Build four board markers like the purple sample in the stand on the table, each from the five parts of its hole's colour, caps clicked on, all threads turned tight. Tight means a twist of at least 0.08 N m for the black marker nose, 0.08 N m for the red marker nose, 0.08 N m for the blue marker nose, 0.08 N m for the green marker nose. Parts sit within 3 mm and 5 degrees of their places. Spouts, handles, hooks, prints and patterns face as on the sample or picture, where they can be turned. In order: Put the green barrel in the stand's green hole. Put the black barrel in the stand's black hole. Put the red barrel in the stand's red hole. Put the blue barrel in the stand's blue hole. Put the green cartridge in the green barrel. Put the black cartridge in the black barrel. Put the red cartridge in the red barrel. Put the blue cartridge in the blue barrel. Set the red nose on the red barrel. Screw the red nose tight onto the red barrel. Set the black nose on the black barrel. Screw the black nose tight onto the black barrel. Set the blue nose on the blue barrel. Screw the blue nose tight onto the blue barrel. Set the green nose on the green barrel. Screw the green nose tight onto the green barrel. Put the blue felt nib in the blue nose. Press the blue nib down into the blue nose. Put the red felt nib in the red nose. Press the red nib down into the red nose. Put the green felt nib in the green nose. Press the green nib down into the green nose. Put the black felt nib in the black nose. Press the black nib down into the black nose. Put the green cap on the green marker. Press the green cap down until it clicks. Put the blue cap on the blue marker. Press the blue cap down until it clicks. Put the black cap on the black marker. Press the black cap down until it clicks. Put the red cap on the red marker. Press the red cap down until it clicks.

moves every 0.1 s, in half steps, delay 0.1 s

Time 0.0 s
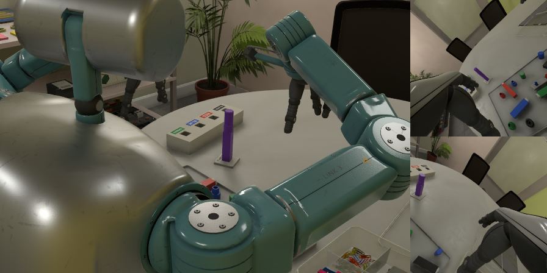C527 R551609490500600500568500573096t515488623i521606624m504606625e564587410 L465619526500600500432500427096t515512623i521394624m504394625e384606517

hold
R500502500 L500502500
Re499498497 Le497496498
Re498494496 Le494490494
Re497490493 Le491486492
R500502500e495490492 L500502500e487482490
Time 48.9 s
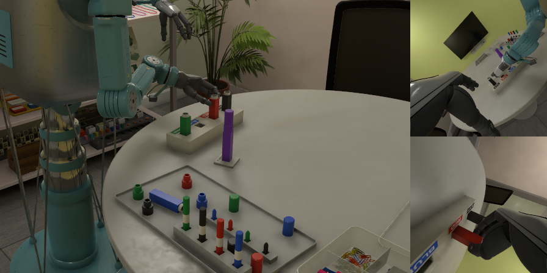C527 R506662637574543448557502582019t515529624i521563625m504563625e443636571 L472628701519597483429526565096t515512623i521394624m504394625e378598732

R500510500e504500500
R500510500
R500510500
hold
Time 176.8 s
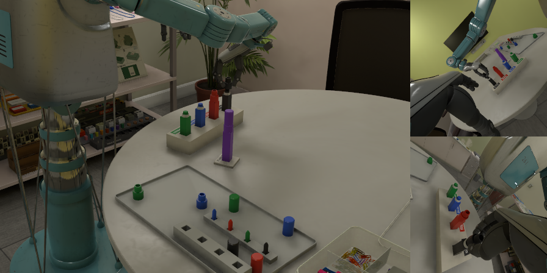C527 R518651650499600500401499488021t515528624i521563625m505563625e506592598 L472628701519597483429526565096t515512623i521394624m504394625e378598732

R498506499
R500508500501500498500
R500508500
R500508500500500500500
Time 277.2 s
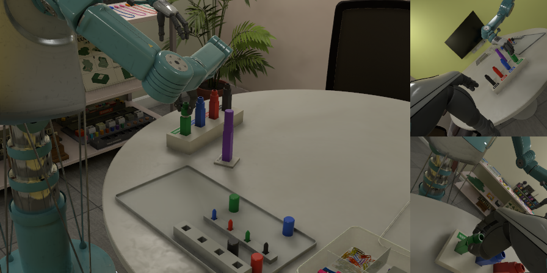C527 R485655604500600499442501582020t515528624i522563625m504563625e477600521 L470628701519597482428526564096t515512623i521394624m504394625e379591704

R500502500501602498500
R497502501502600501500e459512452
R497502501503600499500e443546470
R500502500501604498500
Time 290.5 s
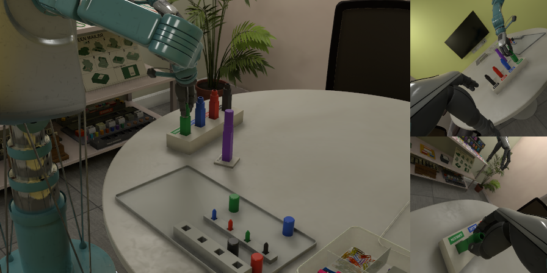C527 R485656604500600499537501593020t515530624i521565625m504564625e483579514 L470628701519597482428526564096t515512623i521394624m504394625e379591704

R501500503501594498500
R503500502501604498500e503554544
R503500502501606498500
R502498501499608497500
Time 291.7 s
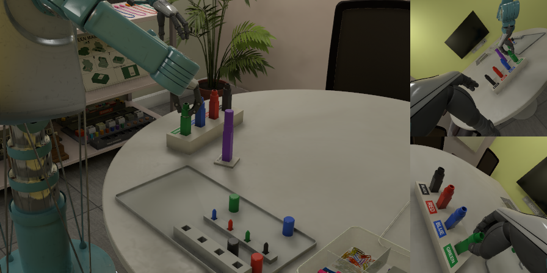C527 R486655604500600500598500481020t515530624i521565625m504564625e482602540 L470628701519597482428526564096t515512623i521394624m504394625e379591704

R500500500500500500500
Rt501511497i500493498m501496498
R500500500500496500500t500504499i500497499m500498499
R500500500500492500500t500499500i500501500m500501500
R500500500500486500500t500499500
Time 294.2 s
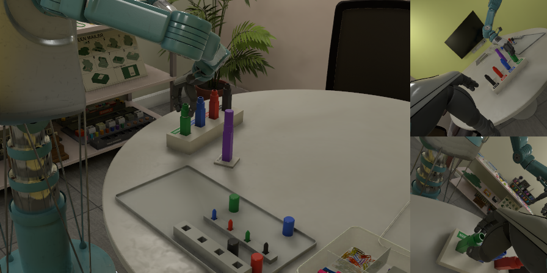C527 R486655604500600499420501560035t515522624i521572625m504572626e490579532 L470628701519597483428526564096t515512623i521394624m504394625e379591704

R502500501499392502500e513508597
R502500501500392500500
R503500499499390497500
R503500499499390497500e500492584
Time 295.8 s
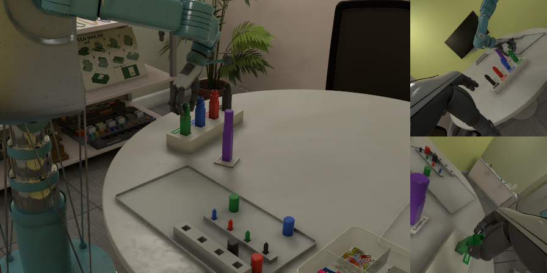C527 R486655604500600499432499427026t515527624i521568625m504567626e491579562 L470628701519597482428526564096t515512623i521394624m504394625e379590704

R498500499501558498500i500495500m500494500
R498502499501578498500t500499500i500495500m500499500e506504452
R498502499500594500500t501506498i500498499m501498498
R500502500500600500500t502512497i499495498m501497498e502498424
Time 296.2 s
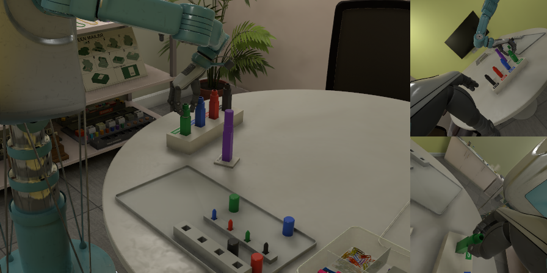C527 R486655604501600499406500466023t514526625i521564626m504564626e492580552 L470628701519597482428526564096t515512623i521394624m504394625e379591704

R500500500502604501500t502517495i499493497m500495498
R500500500502604501500t502515496
R498500499501604498500i500491497m500494498e486490407
R498500499501604498500i500491498
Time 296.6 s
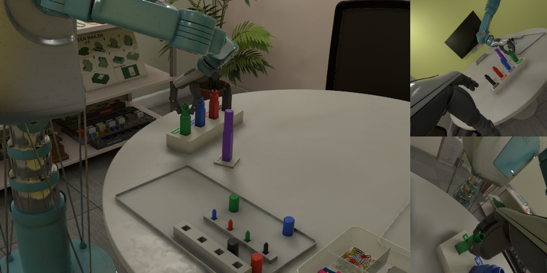C527 R486656604501600499413501549020t515529624i521564625m504564625e491579533 L470628701519597482428526564096t515512623i521394624m504394625e379591704

R500500500500600500500e483476424
R500500500500596500500
R500500500501584498500
R497500501503570499500
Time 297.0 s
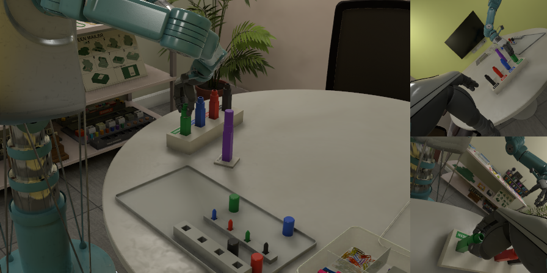C527 R486656604500600498459502591020t515529624i522564625m504563625e487574520 L470628701519597482428526564096t515512623i521394624m504394625e379591704

R497500501502560501500
R499500502500560500500
R500500500500562500500
R500500500500564500500
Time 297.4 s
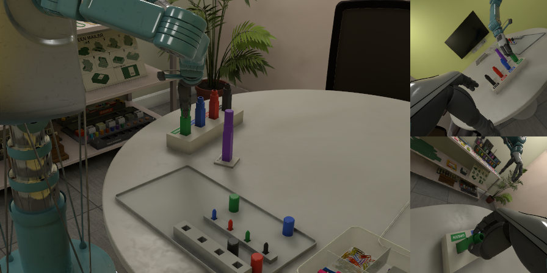C527 R485656604500600499503501600020t515529624i522564625m504563625e485575516 L470628701519597482428526564096t515512623i521394624m504394625e379591704

R502500501500566500500
R501500503501580498500
R502500501501596498500
R503500502501606498500
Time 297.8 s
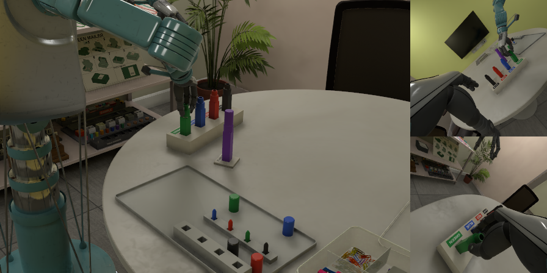C527 R485656604500600499554501584020t515529624i522564625m504563625e483583517 L470628701519597482428526564096t515512623i521394624m504394625e379591704

R503500502501608498500
R502500501498606499500e504562582
R502500501498602499500
R500500500498588499500
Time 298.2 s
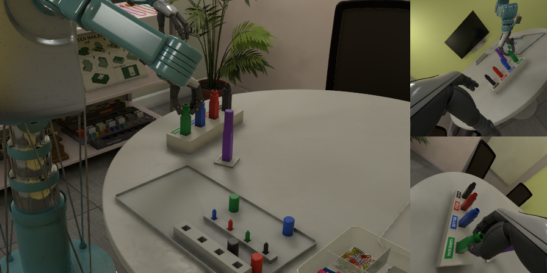C527 R486656604500600500598500522020t515529624i522564625m504563625e484596532 L470628701519597483428526564096t515512623i521394624m504394625e379590704

R498502499498568499500
R500500500498538499500
hold
hold
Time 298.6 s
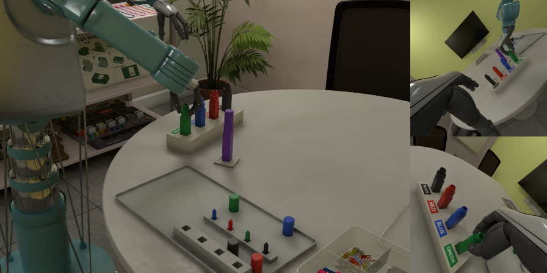C527 R486656604500600500598500481020t515529624i522564625m504563625e482602539 L470628701519597482428526564096t515512623i521394624m504394625e379590704

R500500500500496500500t501511497i499494498m501496499
R500500500500492500500t500504499i500498499m500499499e507490497
R500500500499484502500t500499500i500501500m500501500
R499500502499476502500t500499500i500501500
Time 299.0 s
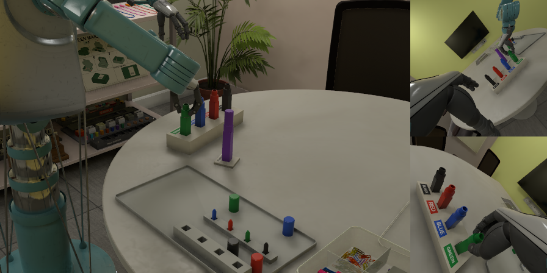C527 R486656604500600500599500485021t515528624i522565625m504564626e483600538 L470628701519597482428526564096t515512623i521394624m504394625e379591704

R500500500500456500500t500498500i500502500m500502500
R500500500500432500500t500498500i500502500m500503500
R499500497500408500500t500494500i500505500m500507500
R498500499500392500500i500505500e503430415
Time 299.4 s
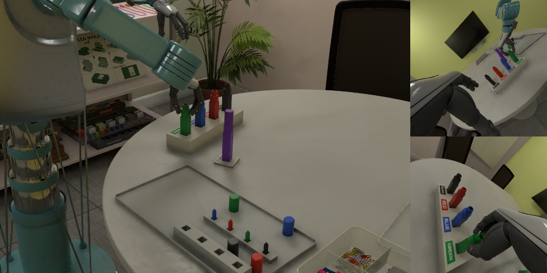C527 R486656605500600499597500524027t515526624i522567625m504567626e484593527 L470628701519597482428526564096t515512623i521394624m504394625e379591704

R498500499501384503500t500497500
R498500499501384503500
R499498497502402501500i499501500
R501498498502422501500
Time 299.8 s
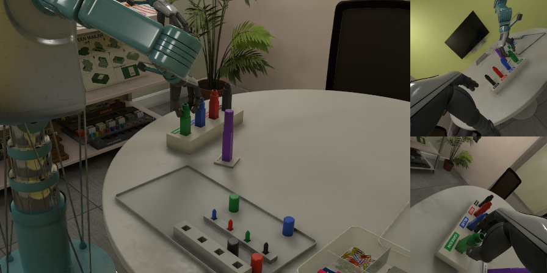C527 R485656604501600499541501591036t515521624i522572625m504572626e483580515 L470628701519597482428526564096t515512623i521394624m504394625e379591704

R500500500501430503500e513460506
R502500501501434503500
R504498500500440500500
R503500499500442500500
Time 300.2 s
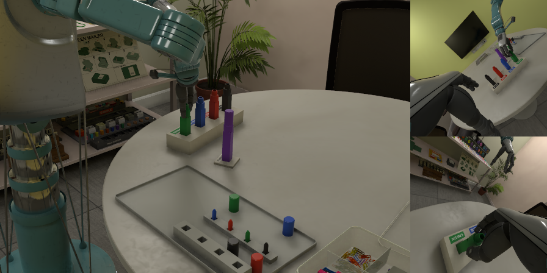C527 R485656604500600499500501600036t515521624i521572625m504572626e486573517 L470628701519597482428526564096t515512623i521394624m504394625e379591704

R500500500500442500500
R500500500500436500500e507518523
R498500499500420500500e505540531
R498500499501408503500
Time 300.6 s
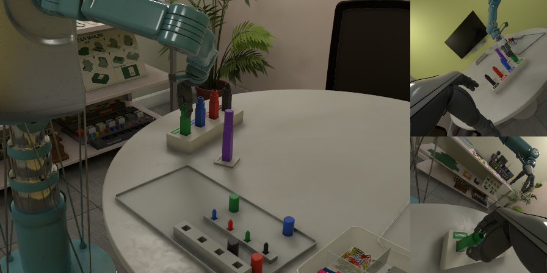C527 R486656604501600499456501590036t515521624i521572625m504572626e488576522 L470628701519597482428526564096t515512623i521394624m504394625e379591704

R497500501501396503500
R499500502500388500500
R502500501500382500500
R502500501500380500500e511504605
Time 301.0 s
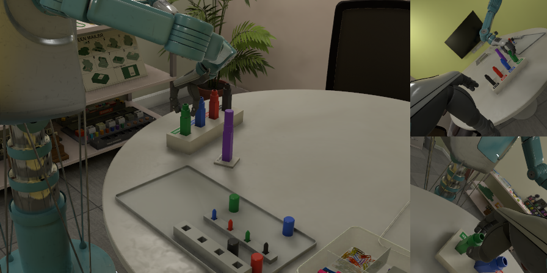C527 R486656604500600500406500533036t515521624i521572625m504572626e491582540 L470628701519597483428526564096t515512623i521394624m504394625e379590704

R502500501498382499500
R503500499499384497500e502490593
R503500499499400497500
R504498500499424497500
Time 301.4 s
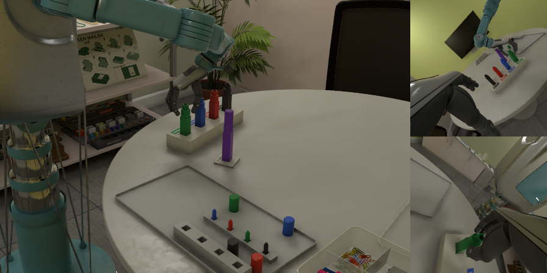C527 R486656604499600500413500451036t515521624i521572625m504572626e492580558 L470628701519597482428526564096t515512623i521394624m504394625e379591704

R503500499498456499500
hold
hold
hold
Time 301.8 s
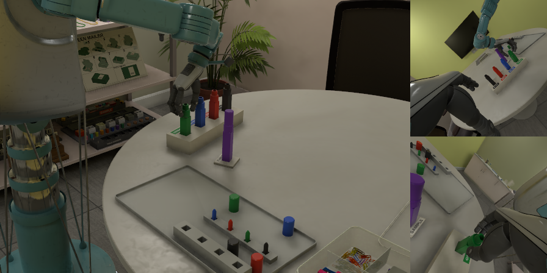C527 R486656604499600500430499429036t515521624i521572625m504572626e491580561 L470628701519597482428526564096t515512623i521394624m504394625e379591704

R499500502501504498500t500505500i500495500m500494500
R499500502501510498500
R500500500500522500500i500495500m500494500e502496492
R501500498500536500500t500504500i500495500m500494500
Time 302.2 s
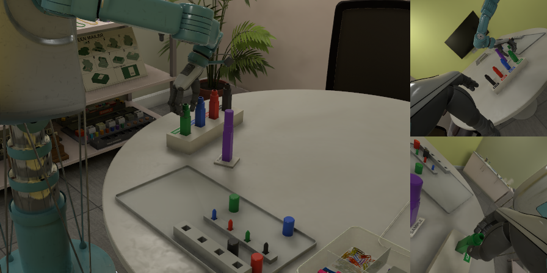C527 R486656604500600500426500433027t515526624i521568625m504567626e491580560 L470628701519597482428526564096t515512623i521394624m504394625e379591704

R501500498500558500500t500504500i500495500m500494500
R498502499500578500500t500499500i500495500m500499499
R498502499500592500500t501503499i500498499m501498498e503500434
R500500500500600500500t501510497i500496498m501497498
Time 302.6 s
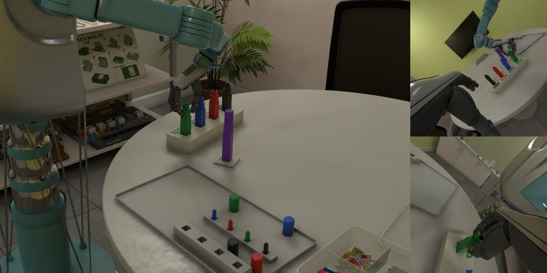C527 R486656604500600499403500474023t515526625i521564626m504564626e492581550 L470628701519597482428526564096t515512623i521394624m504394625e379591704

R500500500500602500500t502516496i500494498m500495499
R498500499500602500500i500493498
R498500499501602498500m500494498e487484410
R500500500503600499500i499492498
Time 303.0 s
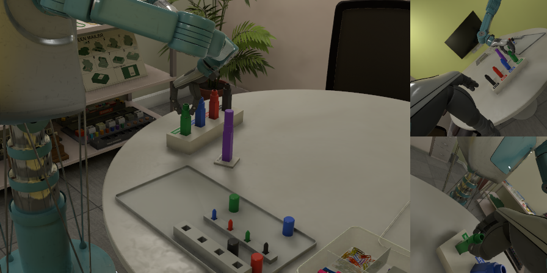C527 R486656604500600499412501547020t515529624i522564625m504564626e490579532 L470628701519597482428526564096t515512623i521394624m504394625e379591704

R500500500503594499500
R501500498501588498500
R500500500500580500500
R497500501500568500500
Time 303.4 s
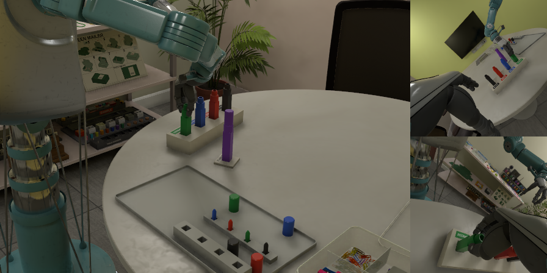C527 R486656604501600499461501592020t515528624i521564625m504563625e487576519 L470628701519597482428526564096t515512623i521394624m504394625e379591704

R497500501500562500500
R498500499502562501500
R500500500502564501500
R502500501500566500500
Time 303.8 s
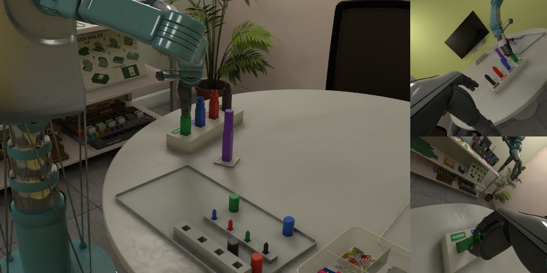C527 R485656604500600499506501600020t515528624i521564625m504563625e484577515 L470628701519597482428526564096t515512623i521394624m504394625e379591704

R502500501498570499500
R501500503501582498500
R503500502501596498500
R503500502501602498500e504554551
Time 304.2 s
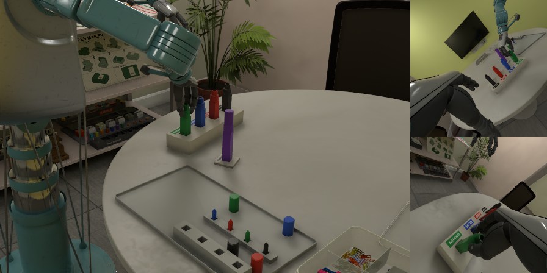C527 R485656604500600499558501581020t515528624i521564625m504563625e483585517 L470628701519597482428526564096t515512623i521394624m504394625e379591704

R502500501501604498500
R502500501500604500500
R502500501498600499500e497560585
R500500500498584499500
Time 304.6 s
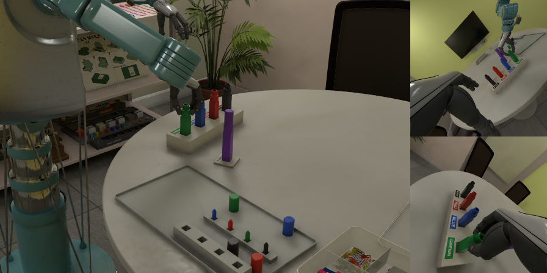C527 R486656604499600501598500519020t515528624i521563625m504563625e483598532 L470628701519597482428526564096t515512623i521394624m504394625e379590704

R499500502498562499500
R500500500497534501500
R500500500
hold
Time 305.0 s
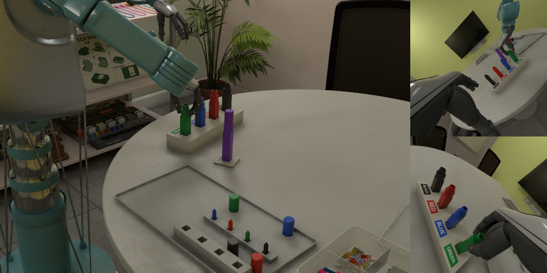C527 R486656604500600500598500481020t515528624i521564625m504563625e481603539 L470628701519597482428526564096t515512623i521394624m504394625e379590704

hold
R500500500500496500500t501509498i500494498m500496499
R500500500500492500500t500503500i500498500m500499500
R500500500500484500500t500499500i500501500m500501500
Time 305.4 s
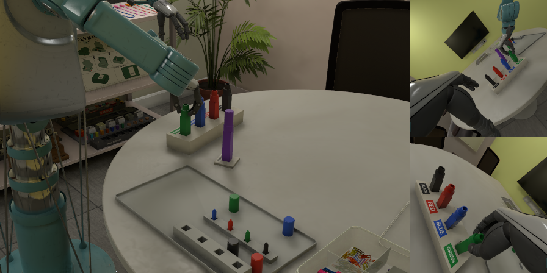C527 R486656604500600500598500483021t515528624i521564625m504564626e481602539 L470628701519597482428526564096t515512623i521394624m504394625e379590704

R500500500500476500500t500499500i500502500m500501500
R500500500500456500500t500499500i500502500m500502500
R500500500500434500500t500498500i500502500m500503500e512458446
R500500500500414500500t500494500i500506500m500507500
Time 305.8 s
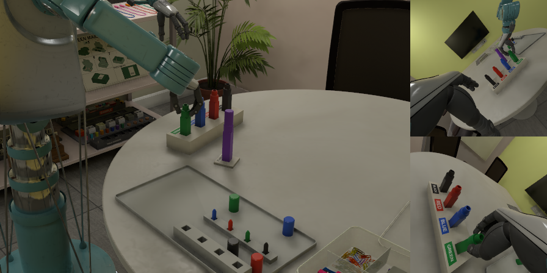C527 R486656604500600499600500508025t515526624i521566625m504566626e483597531 L470628701519597482428526564096t515512623i521394624m504394625e379591704

R498500499500400500500t500494500
R497500498501394503500t500497500
R498500499501394503500
R501500498502404501500t500501500e501442461
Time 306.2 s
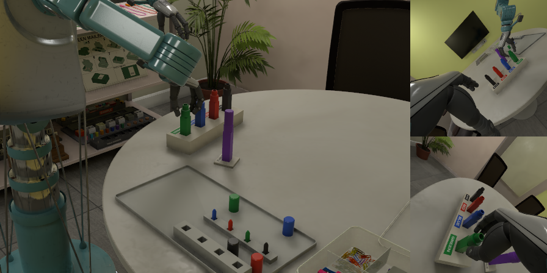C527 R485656604500600499569501572036t515521624i521571625m504572626e483585517 L470628701519597482428526564096t515512623i521394624m504394625e379591704

R501498498502414501500m501500499
R500498500501422503500
R500498500501432503500
R503500499502438501500e516470519
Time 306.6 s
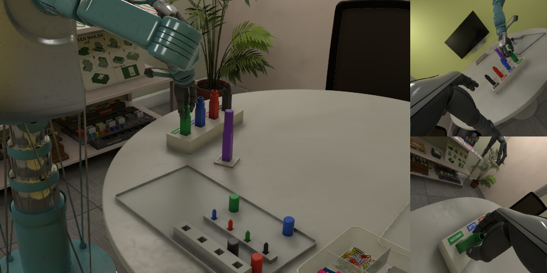C527 R485656604500600499514501599035t515522624i521572625m504572625e484576515 L470628701519597482428526564096t515512623i521394624m504394625e379591704

R503500499500440500500
R503500499500438500500
R498500499500434500500
R497498501500432500500e507526527
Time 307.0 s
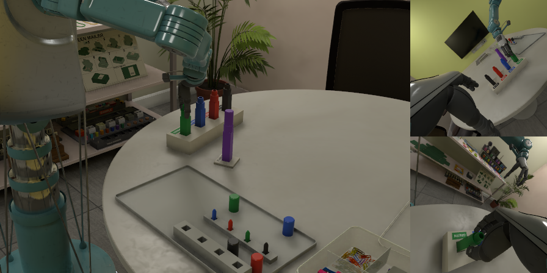C527 R486656604500600499470501595035t515522624i521572625m505572625e487574520 L470628701519597482428526564096t515512623i521394624m504394625e379591704

R497500501499424502500
R498502499499408502500
R502500501502396501500
R502500501502394501500
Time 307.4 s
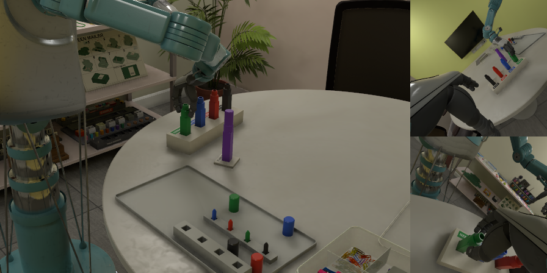C527 R486656604500600499421501561035t515522624i521572625m505572625e490580532 L470628701519597483428526564096t515512623i521394624m504394625e379591704

R500500500500394500500e514506595
R500500500498392499500
R503500499498402499500
R503500499498422499500
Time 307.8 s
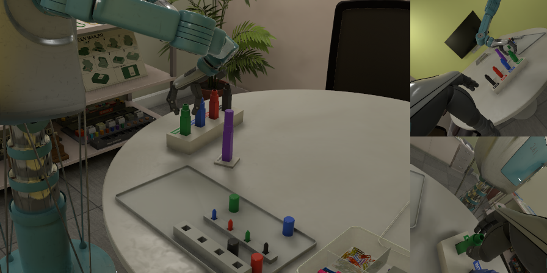C527 R486656604499600500401499487035t515522624i521572625m505572625e492581551 L470628701519597483428526564096t515512623i521394624m504394625e379591704

R503500499499450497500
R501500498499476497500
hold
hold
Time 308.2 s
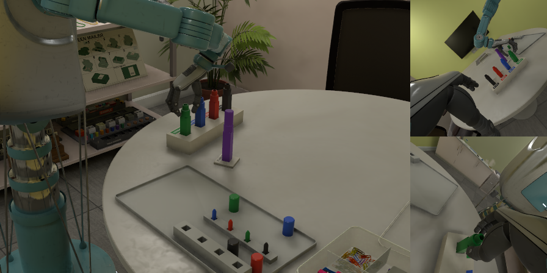C527 R486656604500600500410500457035t515522624i521572625m505572625e492581555 L470628701519597482428526564096t515512623i521394624m504394625e379591704

hold
R500500500500506500500t500506500i500495500m500495500
R500500500500510500500t500510500m500490500
R500502500500522500500t500505500i500495500m500493500e502496489
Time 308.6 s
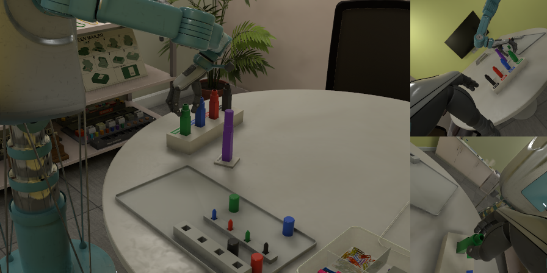C527 R486656604500600500408500461026t515527625i521568626m505567625e492581555 L470628701519597482428526564096t515512623i521394624m504394625e379591704

R500502500500536500500t500504500i500494500m500495500
R500500500500558500500t500500499i500497500m500499500
R498500499500578500500t501511497i499494498m500497499
R500500500500592500500t502520494i499490496m500494497e497494421
